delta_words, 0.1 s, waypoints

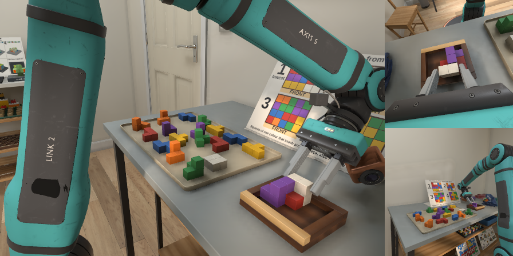R 210 267 424, -60 71 -37, -53 0 85, 49. Camera 321, 0 35 94, 100 0 0

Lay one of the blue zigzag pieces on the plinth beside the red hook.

R right 15 up 21 away 13 tipaway 0
